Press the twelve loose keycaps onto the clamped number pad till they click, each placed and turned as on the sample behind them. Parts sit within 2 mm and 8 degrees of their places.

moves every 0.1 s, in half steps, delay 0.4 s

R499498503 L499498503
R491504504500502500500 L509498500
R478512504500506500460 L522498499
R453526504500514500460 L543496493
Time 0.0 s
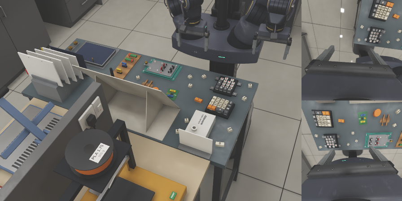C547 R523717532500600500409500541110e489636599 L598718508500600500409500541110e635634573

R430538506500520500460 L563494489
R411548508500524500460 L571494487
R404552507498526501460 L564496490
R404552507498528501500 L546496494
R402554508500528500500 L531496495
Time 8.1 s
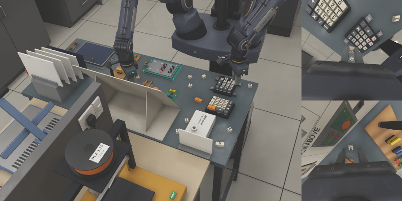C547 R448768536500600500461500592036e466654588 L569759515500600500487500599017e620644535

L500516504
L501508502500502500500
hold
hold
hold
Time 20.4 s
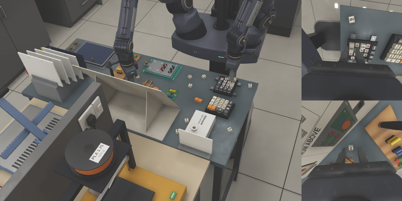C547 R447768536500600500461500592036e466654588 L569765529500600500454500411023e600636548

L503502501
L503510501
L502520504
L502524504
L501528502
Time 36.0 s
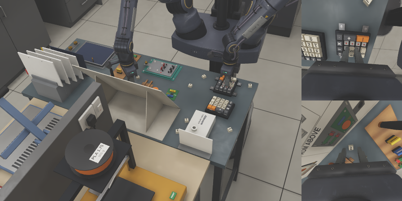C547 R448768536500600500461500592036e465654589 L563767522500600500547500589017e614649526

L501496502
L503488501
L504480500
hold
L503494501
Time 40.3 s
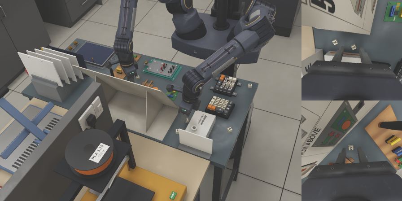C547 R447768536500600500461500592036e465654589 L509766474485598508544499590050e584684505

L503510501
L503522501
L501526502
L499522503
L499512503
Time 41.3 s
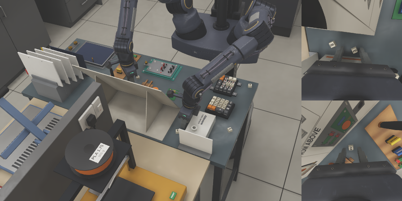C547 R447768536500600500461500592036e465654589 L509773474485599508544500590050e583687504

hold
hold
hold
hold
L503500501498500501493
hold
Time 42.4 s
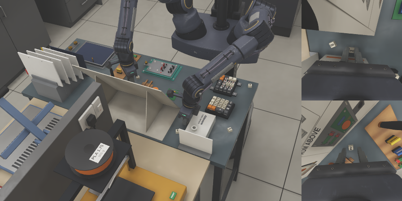C547 R447768536500600500461500592036e465654589 L509773474484598507544500590017e583687504

L501470502
L502444504
L511428510
L538438540
L568464572
L588484590
L593496596502502499500e584442525
L595500601
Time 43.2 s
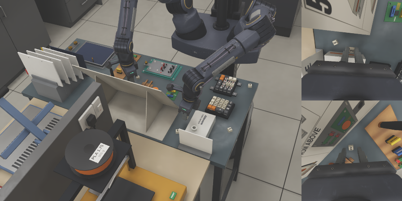C547 R447768536500600500461500592036e465654589 L510761475484599507544501590017e588677507

L593502600
L593502600
L594502598502502499500
L591502597
L583506589
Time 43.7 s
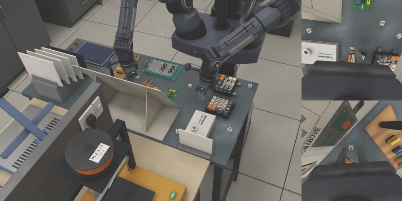C547 R448768536500600500461500592036e465654589 L531758497484599507545501589017e606663513

L565518569
L542528542500502500500
L522528523
L506520508
hold
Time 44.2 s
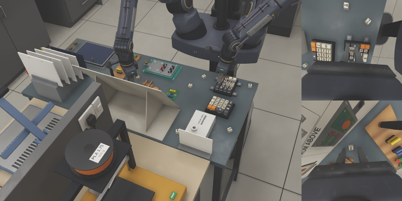C547 R448768536500600500461500592036e465654589 L557759525485599507546500589017e622648530

hold
hold
L500502500500496500500
L500504500500492500500
L500506500
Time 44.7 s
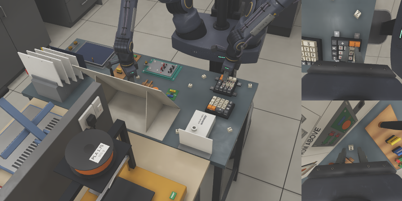C547 R448768536500600500461500592036e465654589 L560765529485599508546500589017e621649529

L501508502500498500510
L503506501500500500506
hold
hold
L501498502
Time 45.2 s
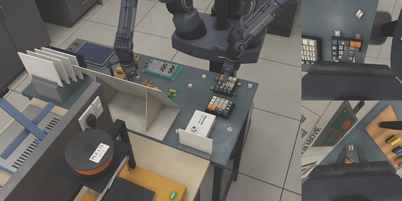C547 R448768536500600500461500592036e465654589 L560766528484599507543500590017e621649528

hold
L501498502
L501490502
L501484502
L503488501497500493500
L502496499492500484500
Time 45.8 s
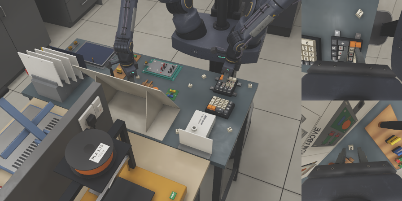C547 R448768536500600500461500592036e465654589 L560767528485599507543500590023e620649528

L502500499490500478500
L504502500489500481500
L504500500492500488500
hold
hold
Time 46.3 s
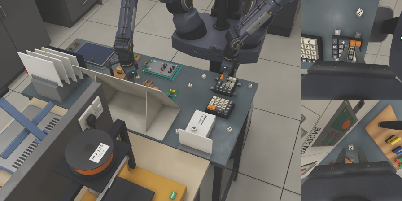C547 R448768536500600500461500592036e465654589 L560765528492600504543500590023e618647529

L501500502500500500477
hold
hold
hold
hold
hold
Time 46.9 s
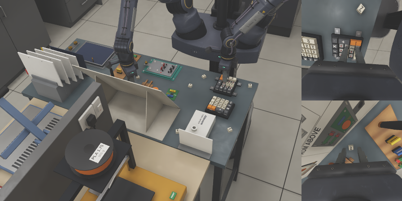C547 R448768536500600500461500592036e465654589 L561765528500600500543500590021e612647529

L501500502
L501510502
L502520504
L502524504
L501528502e486520475
L501530502e488522475
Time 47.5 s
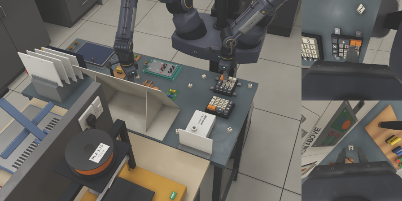C547 R448768536500600500461500592036e465654589 L561765528500600500543500590000e612647528

Le486518480
hold
hold
L503518501
L500506504503502501536
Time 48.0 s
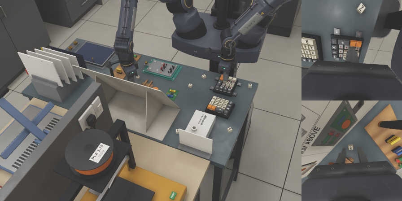C547 R448768536500600500461500592036e465654588 L561766528500600499543501590000e611648527

L489482509502508499500
L474460521500520500500
L446462540500540500500
L422482556501558502500
L412502558501564502500
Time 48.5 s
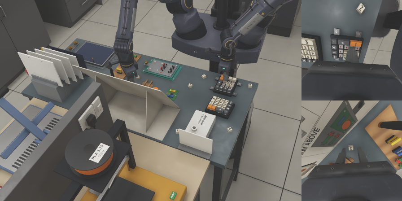C547 R447768535500600500461500592036e465654589 L560765528500600500546500589000e612648528

L418512556500562500500
L447526538500540500500
L478536519500518500500
L498530505501506502500
L503518501
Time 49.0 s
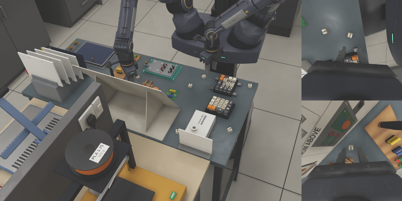C547 R447768536500600500461500592036e465654589 L541762541500600500582500557036e597651524

L502508499
hold
hold
hold
L503510501498500501491
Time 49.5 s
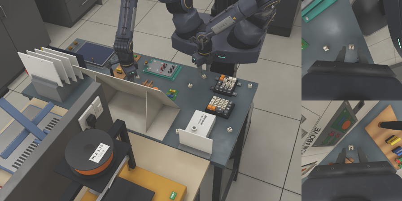C547 R448768536500600500461500592036e465654589 L537768544500600501587500550036e590655522

L503522501
L503526501
L503522501
L503512501
hold
hold
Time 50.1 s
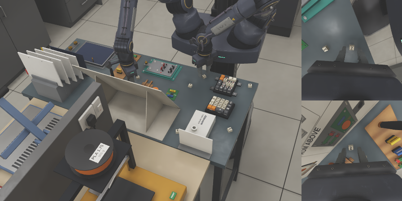C547 R447768536500600500461500592036e465654589 L537770543500600500587500550036e588656521

L501500502500500500485
hold
hold
hold
L503500501500500500493
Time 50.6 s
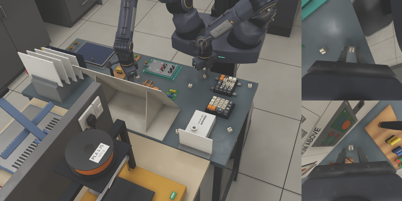C547 R447768536500600500461500592036e465654589 L538773543500600500587500550020e586658521

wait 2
L503488501
L503474501
L501452502500498500500
L504438498500492500500
L517444484500464500500
L532460470500432500500e554472521
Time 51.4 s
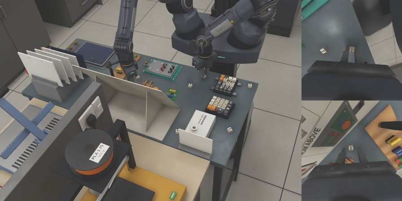C547 R447768536500600500461500592036e465654589 L538771543500600500587500550017e588656521

L542480461500416500500
L543494460500410500500
L540500462500412500500
L540500462500410500500
L541498459500410500500
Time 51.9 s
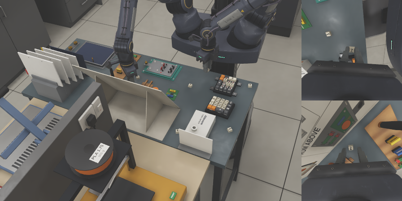C547 R448768536500600500461500592036e465654589 L543759537500600500558500582017e601648527

L541498461500410500500
L541500461500410500500
L542500461499412498500
L542502461499414498500
L538508463498416501500
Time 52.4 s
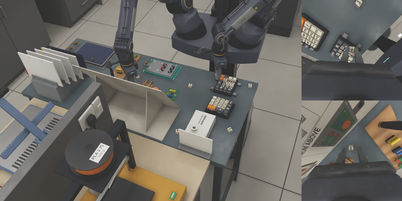C547 R448768536500600500461500592036e465654589 L554759527500600500477500597017e608644533

L529518471498434501500
L520526482500458500500
L512524492500478500500
L504516498
L501508502
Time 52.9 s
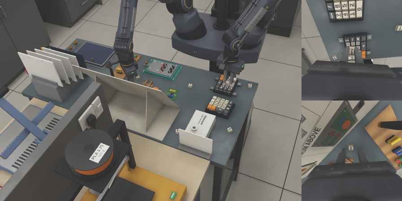C547 R448768536500600500461500592036e465654589 L564761517500600500416500555017e610642536

hold
hold
L502502504500502500500
L502508504
L501510502
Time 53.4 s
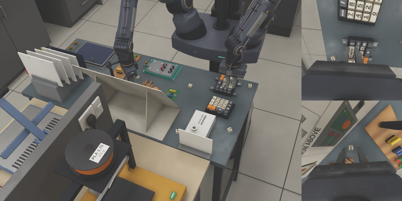C547 R448768536500600500461500592036e465654589 L565765515500600500411500546017e608644533

L501508502500500500510
L501504502500500500506
hold
hold
hold
hold
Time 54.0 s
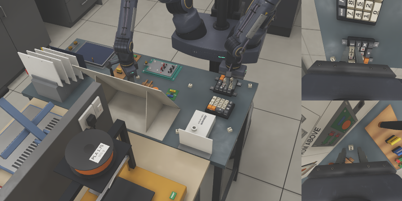C547 R448768536500600500461500592036e465654589 L565768516500600500412500547017e607644532

hold
L502488499
L502478499500500500477
L501484502
hold
hold
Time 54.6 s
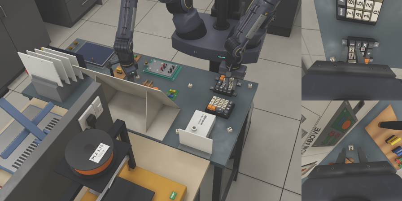C547 R448768536500600500461500592036e465654589 L565767516500600500412500547023e607644533

hold
L501510502e499508489
L501520502
L503524501
L503528501
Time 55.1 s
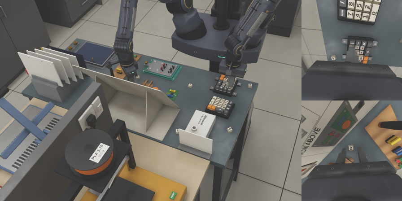C547 R448768536500600500461500592036e465654589 L565765515500600500412500547000e608643534

L503530501
hold
hold
hold
L503518501
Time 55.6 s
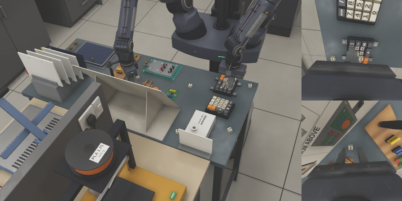C547 R448768536500600500461500592036e465654589 L565766515500600499412500547000e608644532

L504504498500502500536
L499480483500508500500
L495458460500516500500
L489462428500528500500
L483482400500540500500
L479496382500548500500
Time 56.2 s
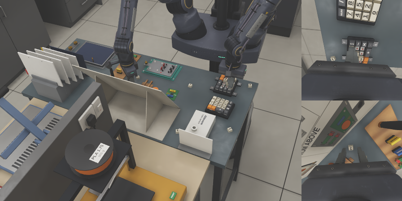C547 R447768536500600500461500592036e465654589 L565766515500600500412500548000e608645532

L478500380498548501500
L479500384498546501500
L479500384498548501500
L479504387500548500500
L482512398498542501500
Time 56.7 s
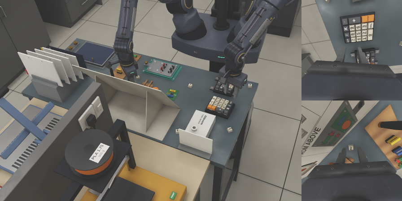C547 R447768536500600500461500592036e465654589 L560760491501600500433500574036e610652523

L489526433498528501500
L494536468498514501500e492544473
L498530492
L500520500
L501508502
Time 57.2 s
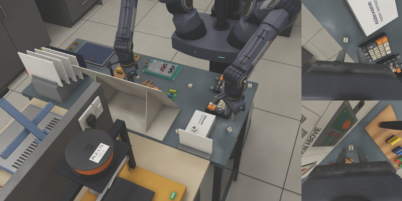C547 R448768536500600500461500592036e465654589 L555762461500600500468500595036e605669509

hold
hold
hold
L503510501500500500491
L503522501
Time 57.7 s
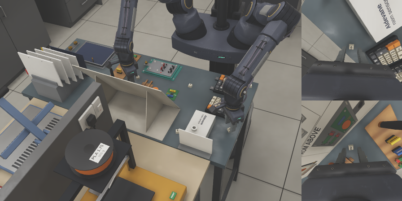C547 R448768536500600500461500592036e465654589 L554768459500600500471500596036e604672507

L503526501
L503520501
L503512501
L501504502
hold
L501498502500500500485
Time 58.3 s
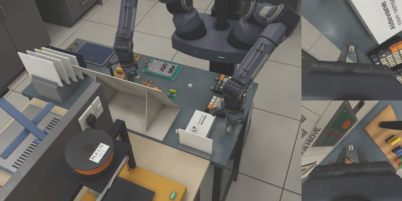C547 R448768536500600500461500592036e465654589 L554773459500600500471500596027e604675506

hold
hold
hold
hold
hold
L501496502500500500493
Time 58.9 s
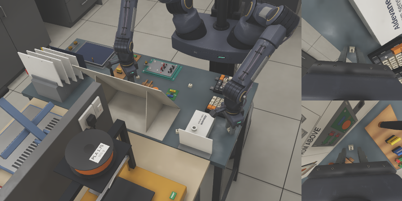C547 R448768536500600500461500592036e465654589 L555774459500600500471500596017e604675506

L501488502
L501474502
L501452502
L502436508500498500500
L503442536500488500500
L505460568500478500500
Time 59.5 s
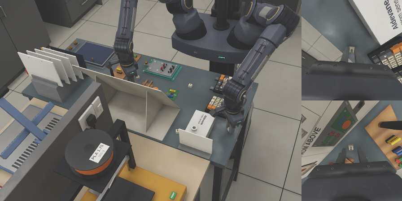C547 R448768536500600500461500592036e465654589 L555771459500600500471500596017e604674506

L507480587500470500500
L507490600500466500500
L508498604500464500500
L508500602500464500500
L508500600502466499500
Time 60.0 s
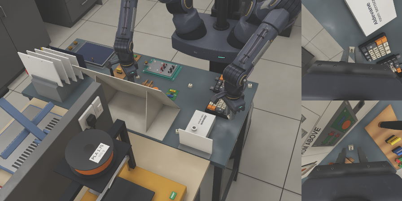C547 R448768536500600500461500592036e465654589 L555759470500600500458500591017e607661515

L508498600502466499500e506466537
L508498600500466500500
L507498600501466502500
L507502600501464502500
L506506590502468499500
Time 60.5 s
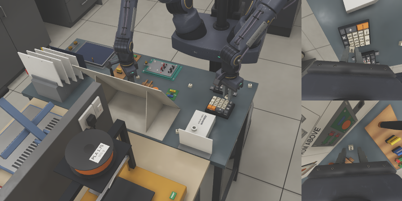C547 R448768536500600500461500592036e465654589 L557759498500600500430501572017e609649527

L504518566502476499500
L503528540500486500500
L503526521500494500500
L503518507
hold
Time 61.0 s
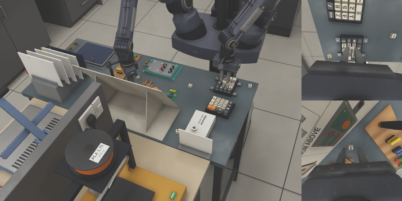C547 R448768536500600500461500592036e465654589 L559761522500600500413500549017e606642536

hold
hold
L501504502500498500500
L500506500500498500510
L500504500500498500506
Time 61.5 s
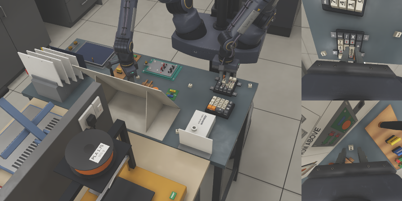C547 R448768536500600500461500592036e465654589 L559765524500600500412500547017e603643535

hold
hold
hold
hold
hold
L503494501
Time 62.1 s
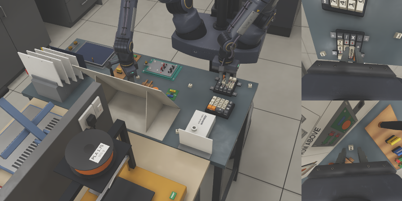C547 R448768536500600500461500592036e465654589 L559766524500600500411500545025e602643534

L503488501500500500477
hold
hold
hold
hold
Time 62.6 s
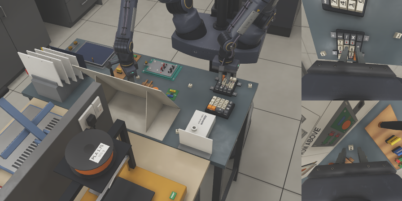C547 R448768536500600500461500592036e465654589 L559765524500600500411500545009e603643535

L501510502
L501520502
L501524502
L501528502
L503530501
hold
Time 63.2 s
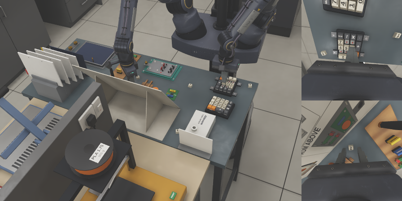C547 R448768536500600500461500592036e465654589 L559766524501600500411501545000e602643534

L503530501
hold
hold
L503520501
L498506501501500502536
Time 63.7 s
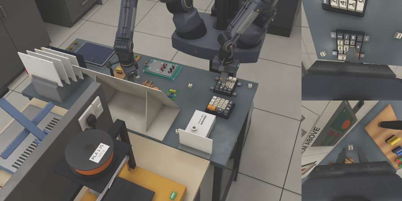C547 R448768536500600500461500592036e465654588 L559766524501600499411501545000e602643534

L488482503
L469460505
L437462511500502500500
L406482517500504500500
L389494518500504500500
L391498517500504500500e422526483
L397506516e423532485
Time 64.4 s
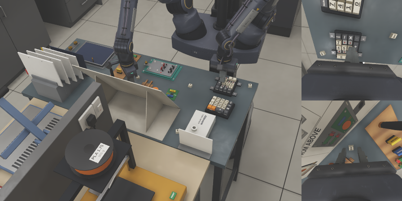C547 R447768536500600500461500592036e465654589 L555762524500600500411500545006e603642536

L408514516e425534490
L437526511499502503500
L474534505
L496530502
L503518501500500500500
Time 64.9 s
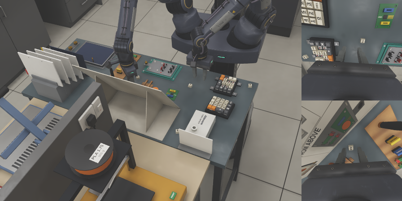C547 R447768536500600500461500592036e465654589 L525761529501600500412501548036e580650532

L504508500
hold
hold
hold
L504510498500500500491
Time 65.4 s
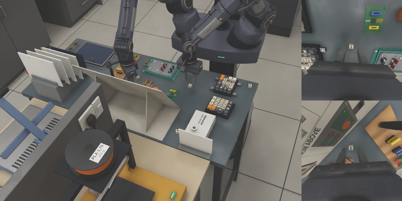C547 R447768536500600500461500592036e465654589 L519768530500600500413500549036e574653531

L504522498
L503526501
L503522501
L503512501
hold
